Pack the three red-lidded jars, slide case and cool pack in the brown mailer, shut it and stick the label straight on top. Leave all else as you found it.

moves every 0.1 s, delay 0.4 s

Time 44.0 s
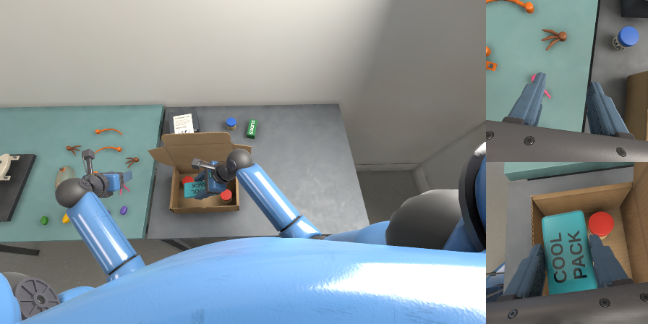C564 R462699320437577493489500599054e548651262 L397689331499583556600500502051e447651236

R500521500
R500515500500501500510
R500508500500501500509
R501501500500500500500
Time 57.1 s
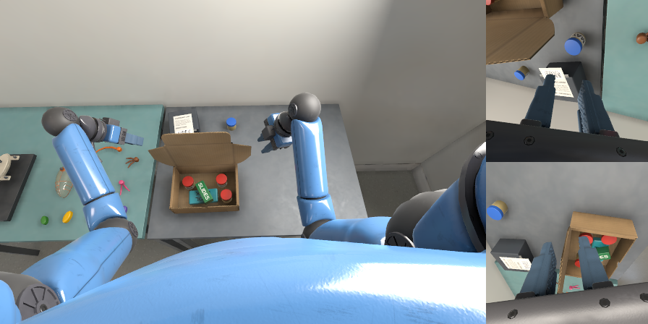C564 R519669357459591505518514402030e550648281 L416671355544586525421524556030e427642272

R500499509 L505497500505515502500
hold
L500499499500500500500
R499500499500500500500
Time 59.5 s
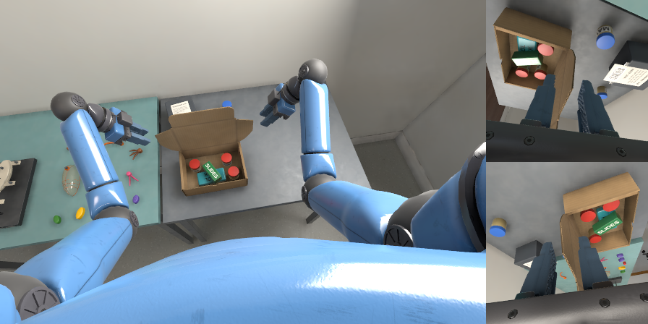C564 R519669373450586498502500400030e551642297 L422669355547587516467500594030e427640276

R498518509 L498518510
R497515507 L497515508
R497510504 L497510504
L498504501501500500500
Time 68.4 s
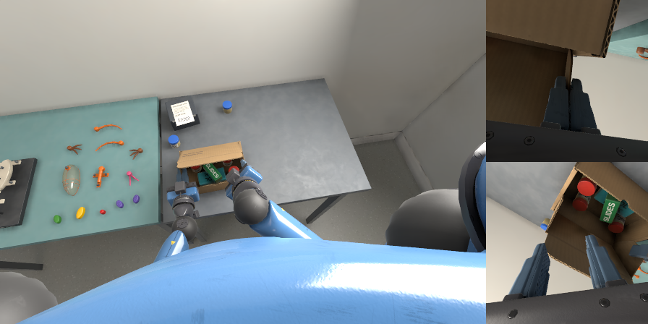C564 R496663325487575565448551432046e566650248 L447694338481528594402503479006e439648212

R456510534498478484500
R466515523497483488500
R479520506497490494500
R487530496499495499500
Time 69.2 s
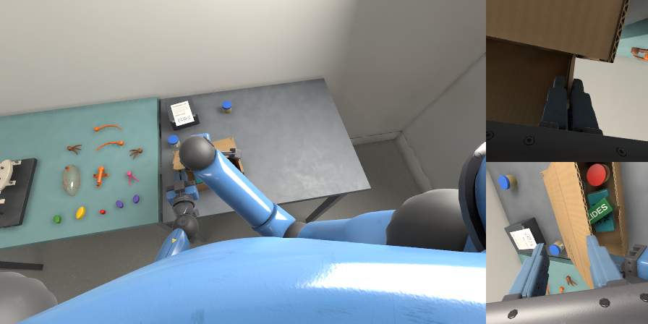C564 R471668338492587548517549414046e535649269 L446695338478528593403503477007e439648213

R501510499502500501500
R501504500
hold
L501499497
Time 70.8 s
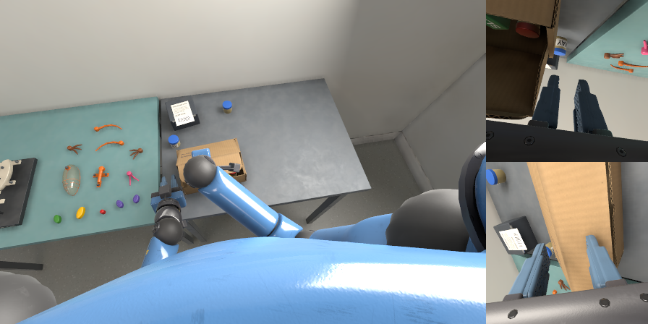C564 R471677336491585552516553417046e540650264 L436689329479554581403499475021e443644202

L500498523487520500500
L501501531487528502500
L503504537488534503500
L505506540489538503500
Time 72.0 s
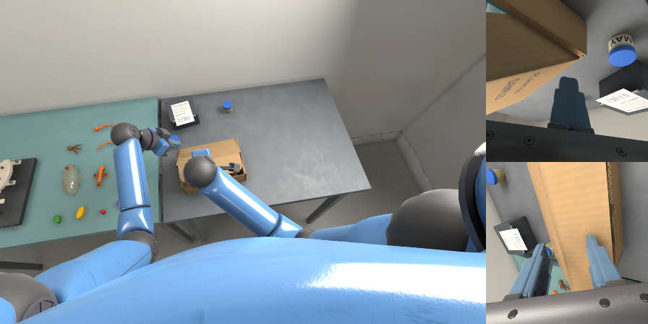C564 R471677336491585552516553417046e541650264 L445695366542587528445499584000e439645271

L529521498500510502500
L517512491500504500500
R501503501 L508506487
R501506502502501501500 L503505489499500500500
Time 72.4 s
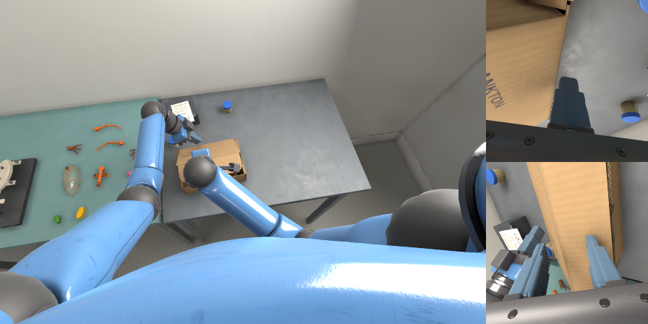C564 R471677336491585552516553417046e541650264 L461705373543590508481500598000e442634291

R501510503503501501500
R501515503504500501500 L501504494
R501519503504500501500
R501522502505501501500
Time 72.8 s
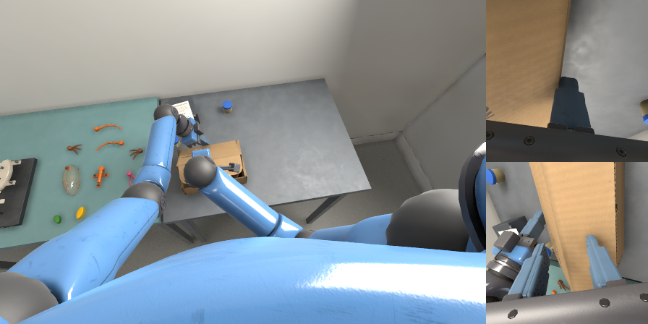C564 R471678336490585552516553417047e541650264 L466707372543590508484499599000e444635289

R501522502505501501500
R501521501506500501500
R502520500506500501500
R502519498505500501500
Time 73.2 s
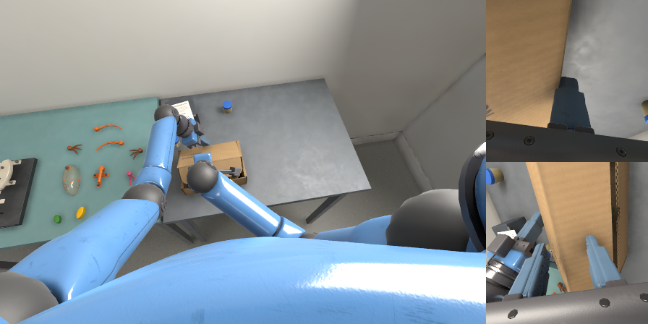C564 R471686337489582557515558420047e543651262 L466707371543590508484499599000e444635289

R502515498504501501497
hold
R502504500501500500500
hold
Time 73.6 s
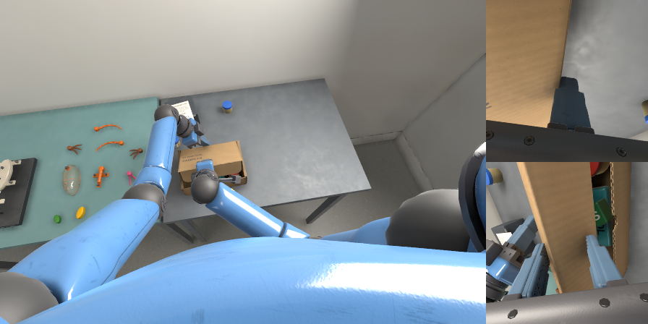C564 R471692337488578562515563424048e547651260 L466707371543590508485499599000e444635289

hold
hold
hold
R502506499
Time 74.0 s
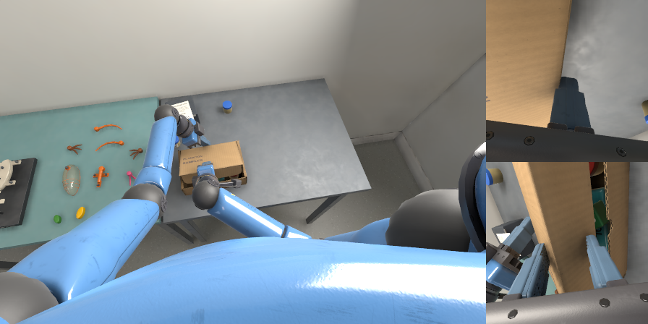C564 R471694336488577563515564425046e547651259 L466707371543590508485499599000e444635289

R502511497
R502511497498501500500
R502509496496501500510
R503508493491501499500
R504508490487500498500
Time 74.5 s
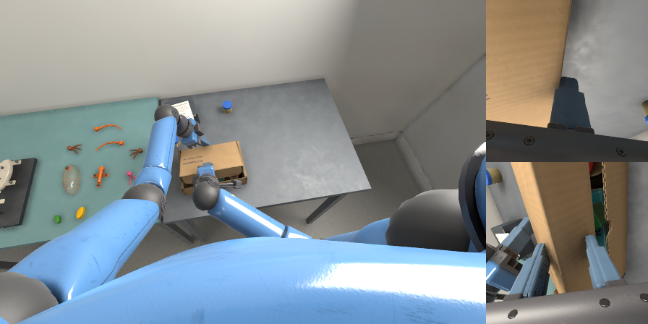C564 R471696336488576563515564425046e548651259 L466707371543590508485499599000e444635289

R503507491489500498500
R502508493493500498500
R501511495
R501514496
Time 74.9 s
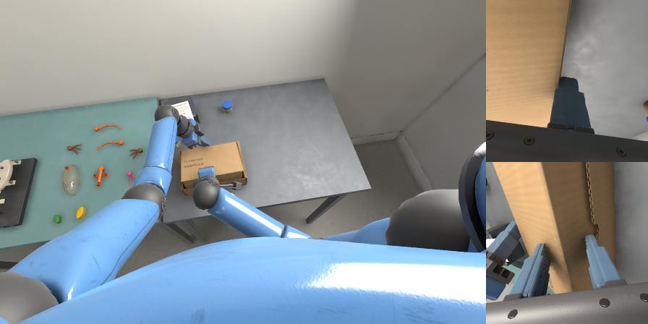C564 R472699332490585552516553416053e546651260 L467708371544590507485499599000e444635289

R501516496
R501516497
R501514498
R500512499
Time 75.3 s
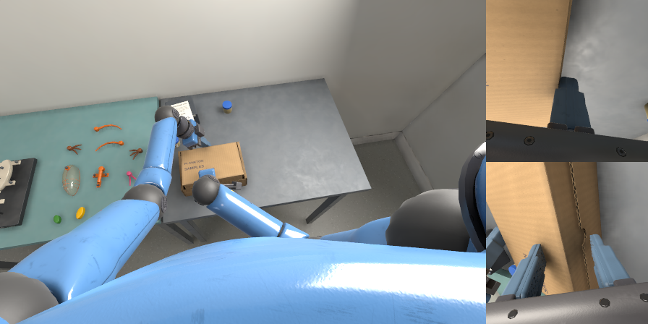C564 R472703331491587549516549415056e546651260 L466708370543590507485500599000e444635289

R500507499
R500504499499500500500
hold
hold
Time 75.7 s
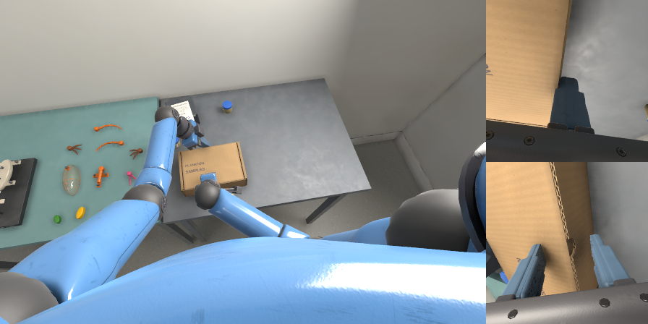C564 R473709330491587549516550415057e546651260 L466708370543590507485500599000e444636289

R500497499 L499494502
R501488498 L498488505
R502474499499500501500 L495481512504498503500
R507465502498499503460 L493480517509496507540
R519471514496497508460 L490486520514494510540
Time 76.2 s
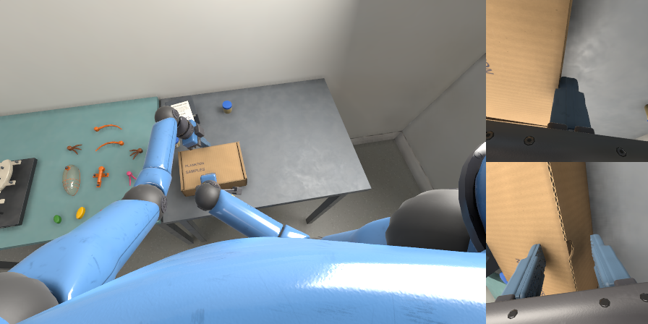C564 R473709330491587549516550415056e546651260 L466707370543590507485500599000e444636289

R531482527494496513460 L488493522518492513540
R538491535492495516500 L487497521520492514540
R539495538492494517500 L486497521520492514533
R540496538493494517460 L484497520520491514500
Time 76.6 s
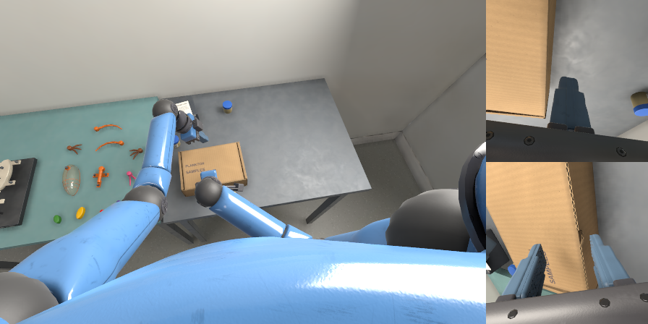C564 R477697332485588545515547413056e550651258 L463700377534592520480486597004e445637286

R539496537493494517472 L483496517520491514500
R536496534493495516500 L483496512520492514500
R532495530494496514500 L482495508520491514500
R524496521496497509500 L481495503520491515500
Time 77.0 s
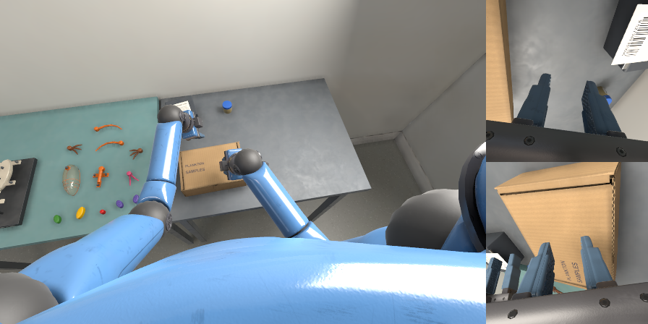C564 R493694348459586532512540409016e552651257 L456699386511586550474454585052e447642277

R515498512497498505500 L481494500520492514500
R506499505 L484495498517494511500
R501499502500500501500 L488496497512495508500
R499500500 L493498497506497505500
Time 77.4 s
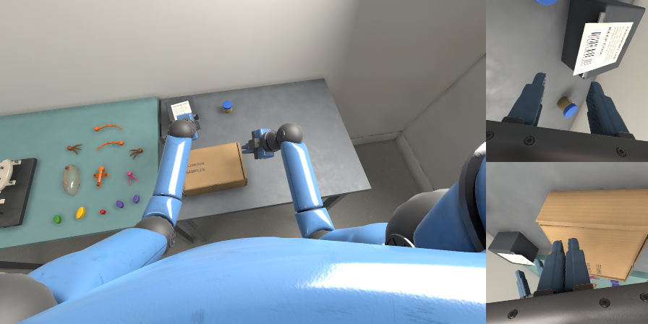C564 R507692360441578521511534406000e551651268 L448697390486567573478426564052e449646268

L497499499
hold
hold
hold
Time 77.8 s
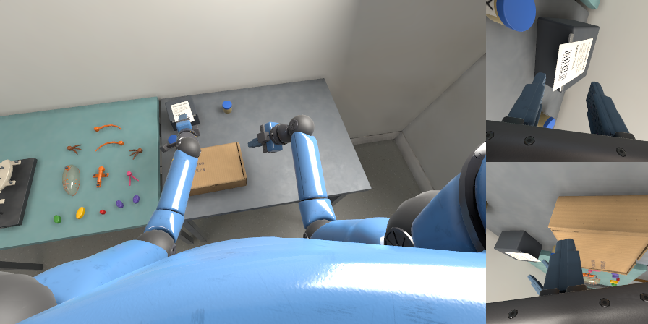C564 R509692362438576520511533406000e551650271 L444695389473551582483414548052e450648264

hold
L500500504500499500500
L499502510
L498505516500499500500
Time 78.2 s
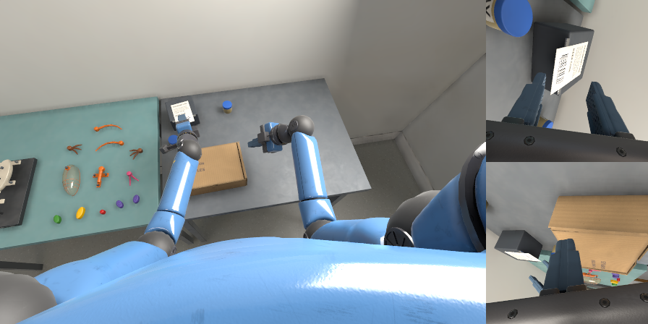C564 R509692362438576520511533406000e551650271 L443695389472550582484413547052e450648263

L496508519500499500500
L495510520
L494510518
L494508514
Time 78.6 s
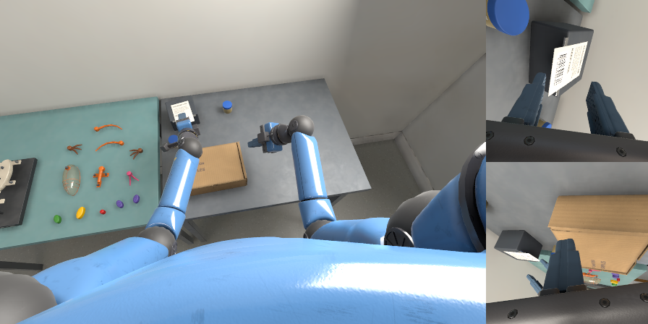C564 R509692362439576520511533406000e551650271 L443696393471550582484413547052e450646269

L496506510
hold
L500500501
hold
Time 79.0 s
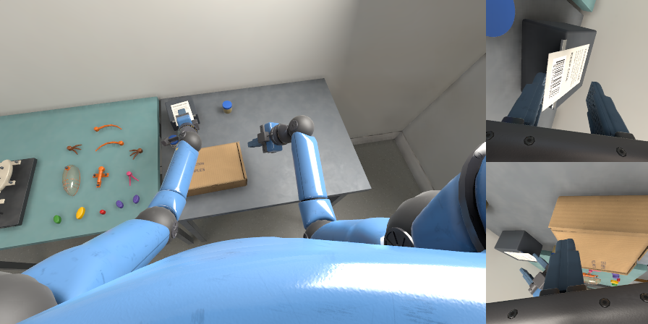C564 R509692362439576520511533406000e551650270 L440700401471550582483413547052e450641279

L500500500500500500460
L500500500500500500460
L500500500500500500460
hold
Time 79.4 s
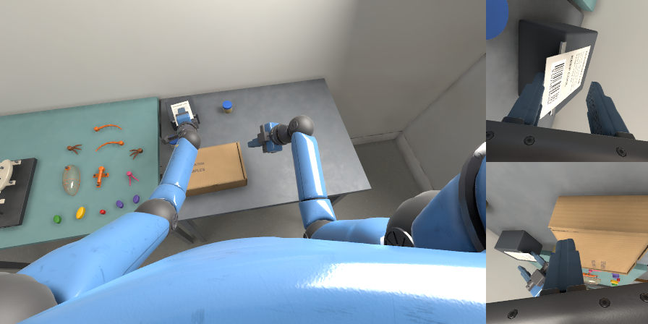C564 R509692362439576520511533406000e551650271 L440701403471550582483413547052e450640281

L500500499500500500460
L500499499500500500465
hold
hold
hold
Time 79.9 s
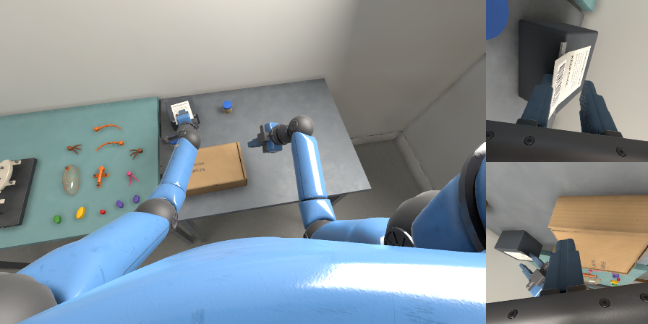C564 R509692362439576520511533406000e551650271 L440701402471550582483413547014e450640281

hold
hold
hold
L500493499
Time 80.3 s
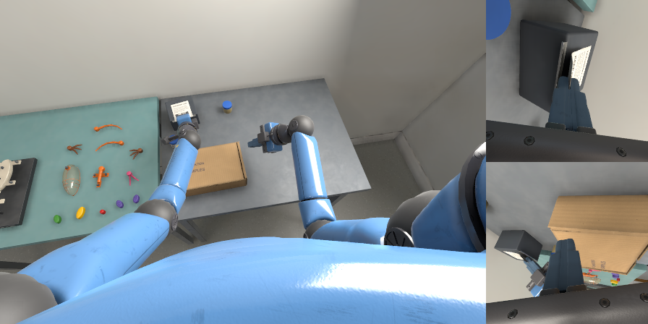C564 R509692362439576520511533406000e551650271 L440701402471550582483413547000e450640281

L502485495
L505475487
L508466479
L516467468
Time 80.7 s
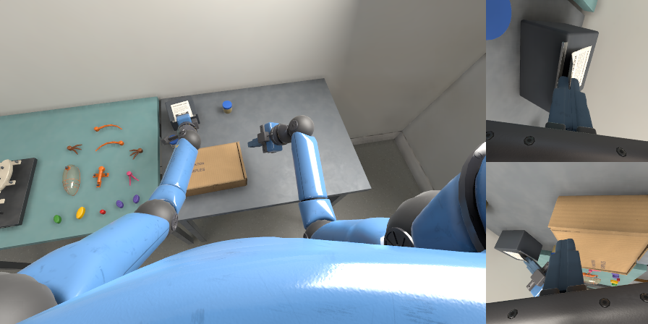C564 R509692362439576520511533406000e551650271 L440700402471550582483413547000e450641280

L524474458501502500500
L531486452501503500500
L535496449501504501500
L537500448501504501500
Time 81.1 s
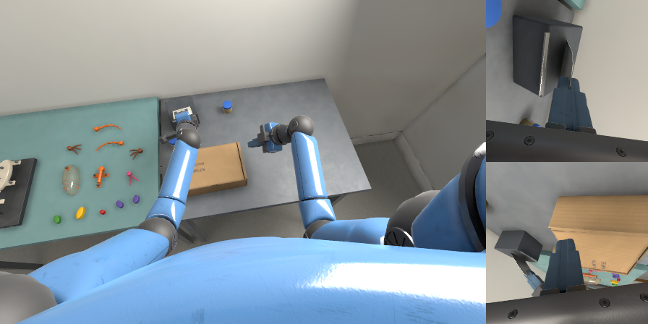C564 R509692362438576520511533406000e551650271 L446686391472550582483413547000e450647267

L537501448501504500500
L537502449502504500500
L536502449502504500500
L534501451501504500500
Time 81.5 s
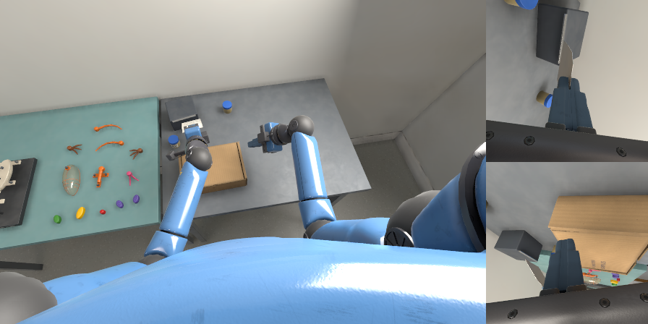C564 R509692362438576520511533406000e551650271 L459684371476549584486413547000e449651246

L530501457501504500500
L522502469
L514502481500502500500
L507501492
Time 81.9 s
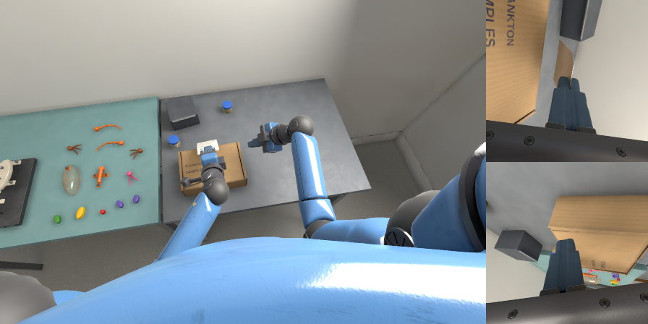C564 R509692362438576520511533406000e551650271 L474684349481548586489412546000e443651231

hold
hold
hold
hold
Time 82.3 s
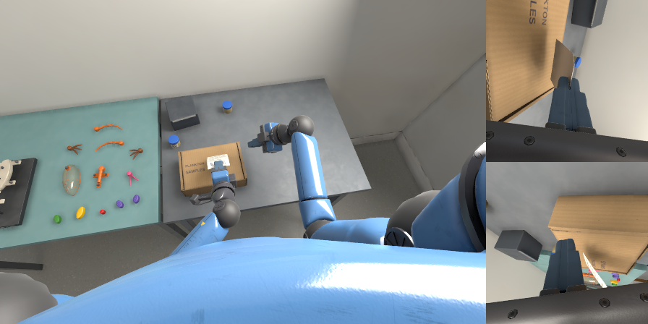C564 R509692362439576520511533406000e551650271 L481685339483547587491412546000e439651228

hold
hold
hold
hold
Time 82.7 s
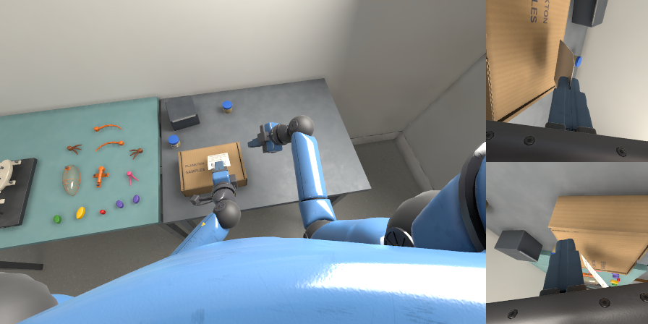C564 R509692362439576520511533406000e551650271 L481685339483547587491412546000e439651228

R494501499 L498507500
R485502498 L497514500
R474504496500499500500 L497522499
R465506495 L499527499
R461507495 L500525500
R460506495499500500500 L500520500
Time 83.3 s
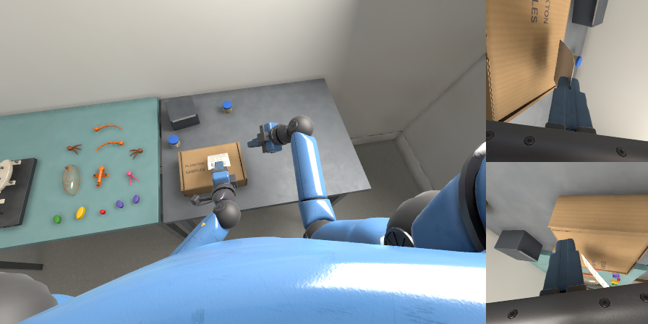C564 R507693362439576520510533406000e551650271 L481687339483547587491412546000e439651228

R460506495 L500516500
R462506495 L500512500
R472504496500499500500 L500507499
R482502497
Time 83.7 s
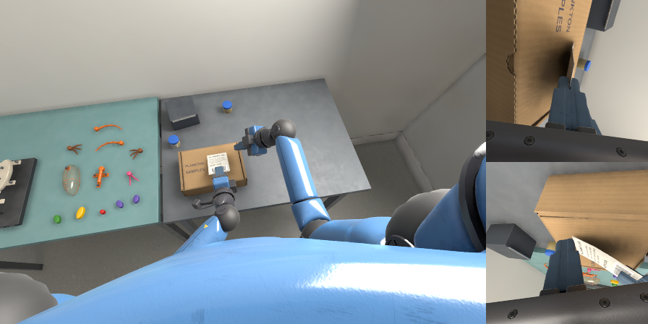C564 R489696359439577519511532406000e548650272 L480698339483547587491412546000e440651230

R491501498
hold
hold
hold
